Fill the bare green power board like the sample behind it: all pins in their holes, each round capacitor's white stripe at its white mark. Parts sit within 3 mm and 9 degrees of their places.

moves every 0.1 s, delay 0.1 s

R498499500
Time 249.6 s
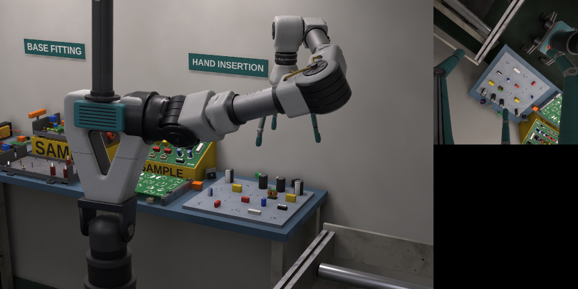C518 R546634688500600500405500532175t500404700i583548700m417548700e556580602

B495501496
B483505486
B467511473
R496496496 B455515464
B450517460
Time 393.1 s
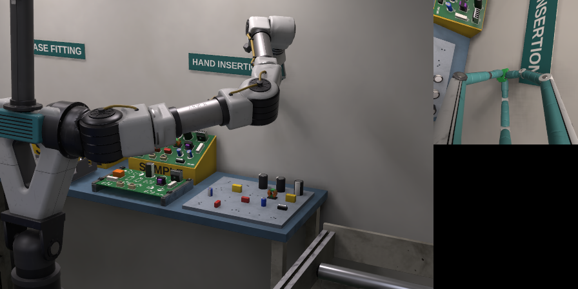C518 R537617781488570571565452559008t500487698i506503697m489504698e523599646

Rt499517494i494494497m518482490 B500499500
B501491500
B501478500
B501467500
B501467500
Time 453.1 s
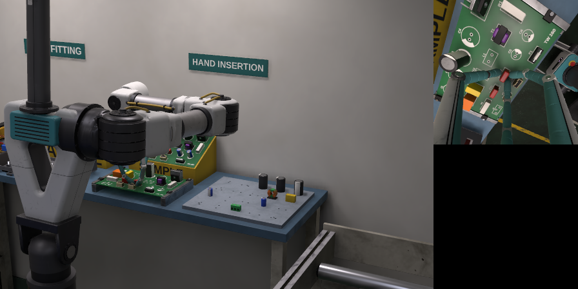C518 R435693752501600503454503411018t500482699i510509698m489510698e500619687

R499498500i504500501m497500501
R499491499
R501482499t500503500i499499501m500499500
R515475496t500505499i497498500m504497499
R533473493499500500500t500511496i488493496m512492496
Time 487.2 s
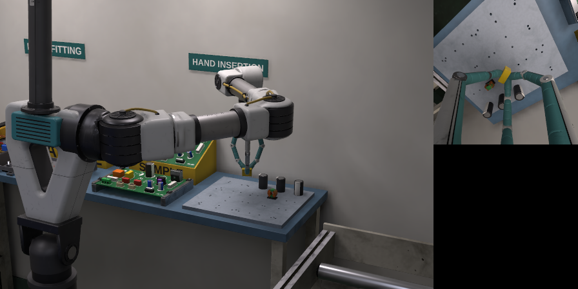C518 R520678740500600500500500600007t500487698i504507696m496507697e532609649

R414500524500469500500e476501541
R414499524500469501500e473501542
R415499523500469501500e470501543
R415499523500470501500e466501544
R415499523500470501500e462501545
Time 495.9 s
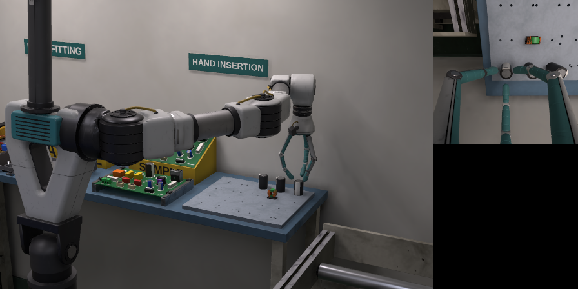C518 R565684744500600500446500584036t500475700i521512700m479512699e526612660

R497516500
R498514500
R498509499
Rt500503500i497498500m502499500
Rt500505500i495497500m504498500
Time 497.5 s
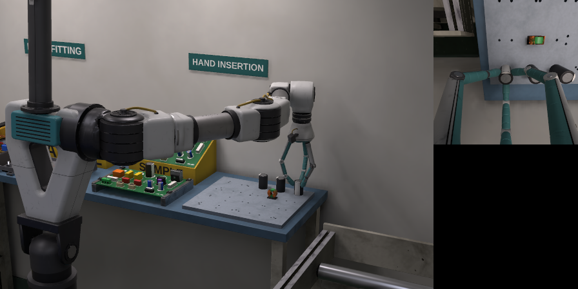C518 R565690744500600500446500584024t500482698i515510699m484510699e526614660

R495467500
R489453501500499499500
R473444506500494499500e499475501
R456443510500487500500e498474502
R438455515500479500500e497480503
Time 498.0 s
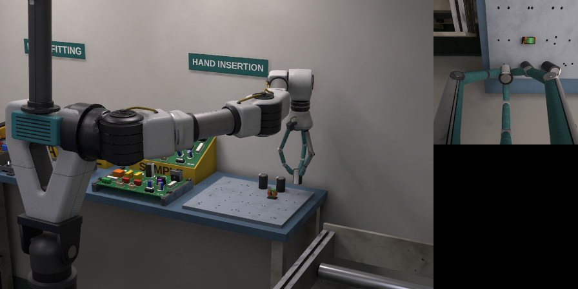C518 R563678745501600500445500583024t500482698i515509699m484510699e527609659

R426471518500474500500e496489508
R418485520499471500500e493496511
R414494522499470500500e490499515
R413496522500470500500e487500521
R413497522500471501500e484501523
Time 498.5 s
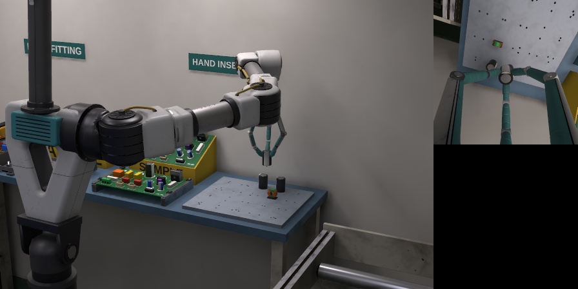C518 R536667752501600500421501561024t500482698i515509699m484510699e525604661

R413498522500471501500e480501527
R413499522500471501500e477501530
R413500522500471501500e474501532
R413499522500471501500e470502534
R413498522500471501500t500517494m523485489e466501535
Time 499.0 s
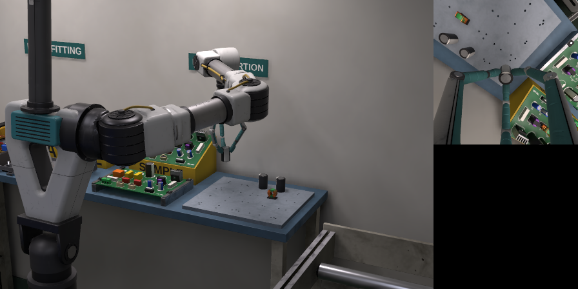C518 R503667761501600500404501526024t500482698i515509699m484510699e518604671

R413498522500471500500e462500536
R413499522501471500500e459500536
R413499521501471500500e456500535
R414499522501471501500e450499537
R414500522501471501500
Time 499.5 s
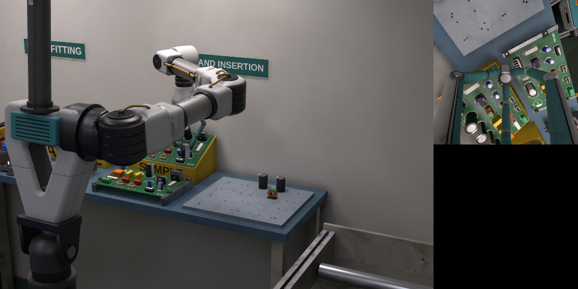C518 R470667770500600500401500488024t500482699i515509699m484510699e503603685

R415505521501470500500
R420512520501470500500
R435526516500477500500
R454537511500486500500
R473540506
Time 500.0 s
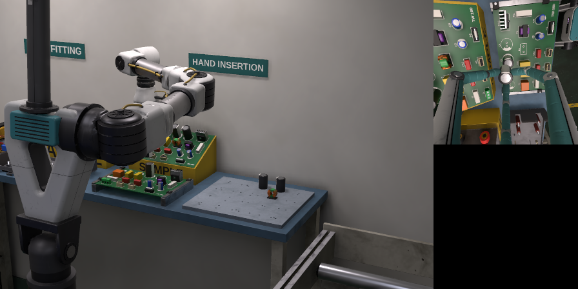C518 R439670778500600500413500451024t500482699i515509699m484510699e482605697

R487533502i477489491m522482490e491517504
R495521500501499500500
hold
hold
hold
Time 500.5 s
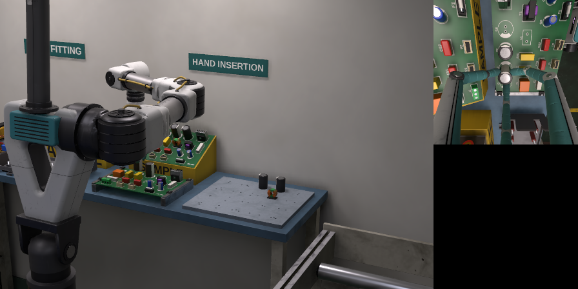C518 R432682780500600500416500446023t500481699i515508699m484511699e477611699

Ri477489491m522481490
hold
hold
hold
hold
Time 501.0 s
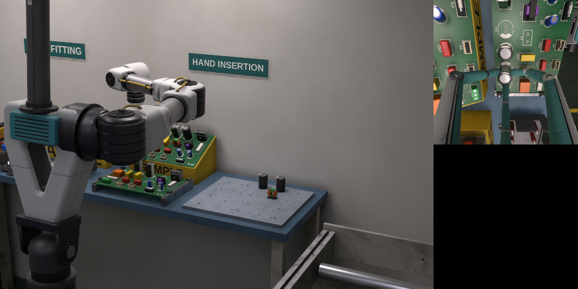C518 R433683780500600500416500446023t500481699i513508699m483510699e478611699

R499499499i479489492m524482489
hold
hold
R499499499500498500500
R499499497500493501500
R499499497500492501500
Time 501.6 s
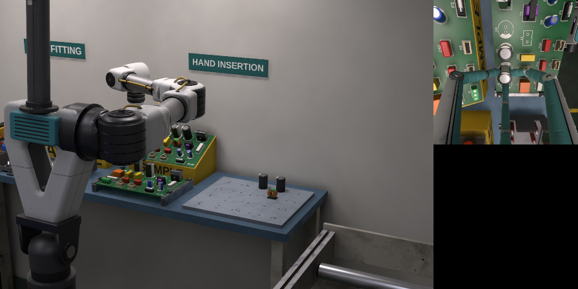C518 R433683780500600500416500446023t500481699i513508699m483510699e478611699

R499500497501493501500
R499501498
R499502499
R499503499i480488491m524482488
R499504499
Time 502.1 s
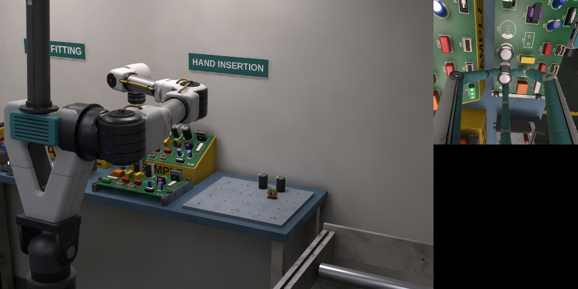C518 R433683779499600501421500439023t500481699i513508699m483510699e479612698

R499504499
R499505500
R499505500
R499506500
R499506499
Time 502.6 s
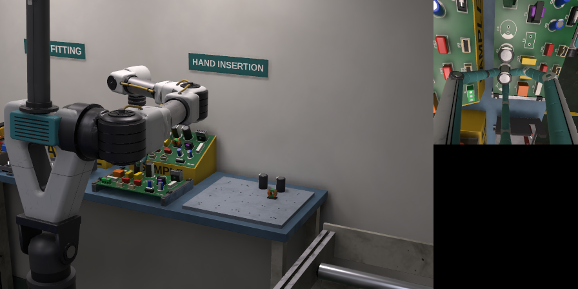C518 R433685779499600501421500439023t500481699i513508699m483509699e479613698

hold
Rt499521493i477487490m527480487
Rt499524492i474485489m530478485
Rt499527490i471483486m533476482
hold
Rt499526491m533476483
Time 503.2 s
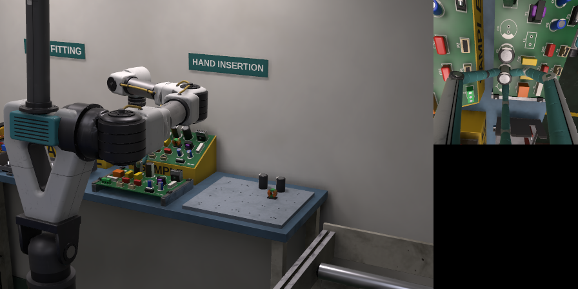C518 R433686779499600502421500439023t500481698i513508698m483509698e479614698

Rt499526491
R499501499
R499499499t499518494i480488491m524483489
Rt500505499i494496498m507495498
Rt500499500i501500500m499500500
Rt500499500i501501500m499500500
Rt500498500i501501500m499501500
Rt500498500i502501500m499501500
Rt500497500i502501500m498501500
Rt500499500
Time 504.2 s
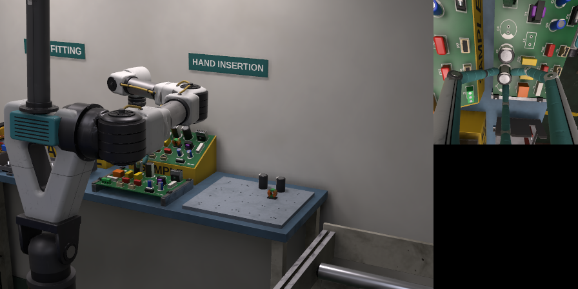C518 R433686779499600501421500439031t500477699i516510699m480511699e479614698

Rt500499500i504502500
Rt500499500i504502500
Ri504502500m500501500
R498498500t500499501i502501501
R498496501
R498488501m499500500
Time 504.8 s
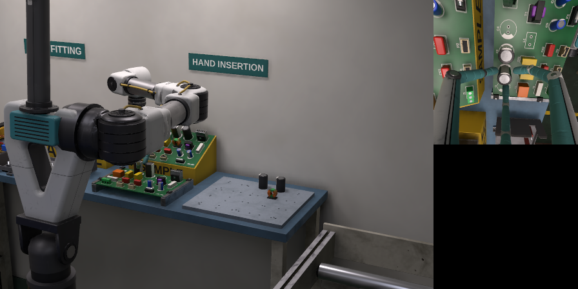C518 R433686779499600501421500439036t500475699i521512699m479512699e479614698

R503480498
R520476491500498499500e518487492
R541478482500495499500e537488483
R562485474500493500500e554492473
R574492468499491500500e561497466
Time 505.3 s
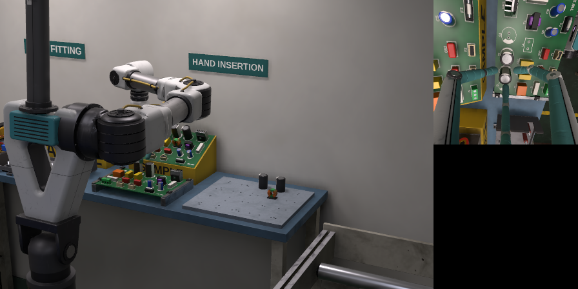C518 R440679777499600501422500437037t500475700i521512700m478513699e488610694

R580496465499491500500e563500459
R582498464499490500500e559502457
R582498464500490499500e555502455
R582499464500490499500e551502453
R582499464500490499500e546502453
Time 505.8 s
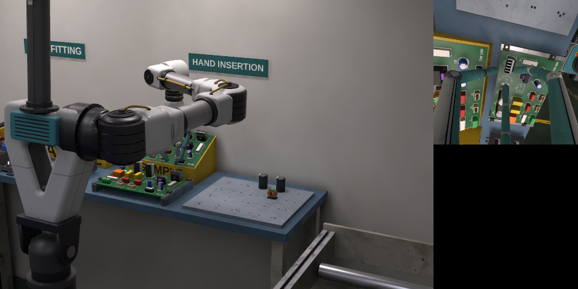C518 R468678765499600501430500429037t500475700i521512700m478513699e508609681

R583499464499490499500e542502451
R583498464499490499500e537501452
R582499464499491499500e533501453
R582499464500491499500e530501453
R582499464500491499500e526502455
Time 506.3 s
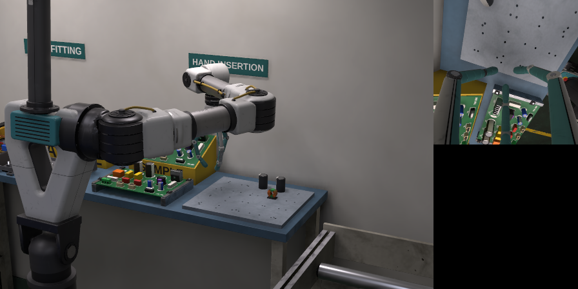C518 R500678752500600501440500420037t500475700i521512700m478513699e524610662

R583498464500490499500e522502458
R581500465500490499500e518502463
R573510468500491499500e515506467
R561520473500493499500e511509475
R540526481
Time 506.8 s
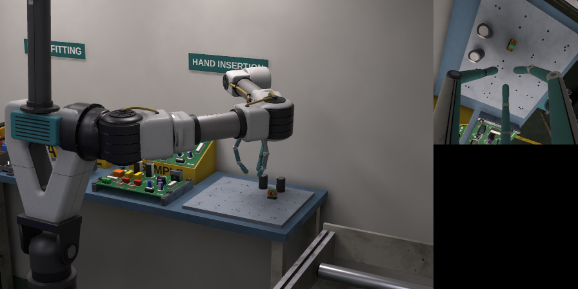C518 R532679738500600501451500413037t500475700i521512700m478513699e533610646

R521524490
R507517496
hold
hold
R499500499
